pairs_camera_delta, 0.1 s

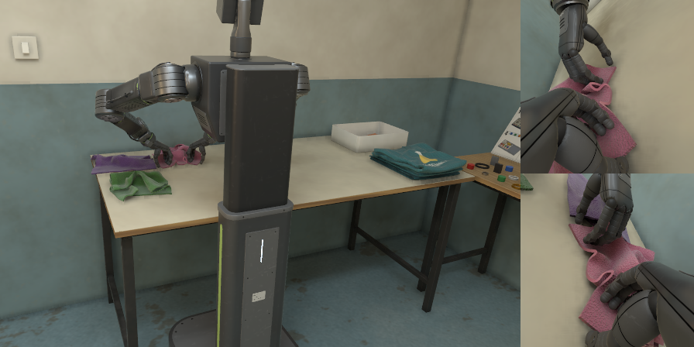R -285 -56 1915, -12 92 36, -96 -19 18, 35, tips 13 16 104, 18 63 105, 3 64 105, -10 64 102, -23 66 92. L -415 -41 1855, -1 92 39, -76 24 -60, 35, tips 13 -16 104, 18 -63 105, 4 -63 105, -11 -63 102, -24 -65 92. Base. Camera 658, 6 -93 -36

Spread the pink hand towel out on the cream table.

R: position x=+0 y=+3 z=+1 rotation rx=-0.1 ry=+0.1 rz=-0.2 thumb thumb_x=+0 thumb_y=+0 thumb_z=+0 index index_x=+0 index_y=+0 index_z=+0 middle middle_x=+0 middle_y=-1 middle_z=+0 ring ring_x=+0 ring_y=+0 ring_z=+0 little little_x=+0 little_y=+0 little_z=+0 | L: position x=+0 y=+3 z=+1 rotation rx=-0.2 ry=+0.0 rz=+0.1 grip=+1 thumb thumb_x=+0 thumb_y=+1 thumb_z=+1 index index_x=+0 index_y=+0 index_z=+0 middle middle_x=+0 middle_y=-1 middle_z=+0 ring ring_x=+0 ring_y=+0 ring_z=+0 little little_x=+0 little_y=+0 little_z=+0
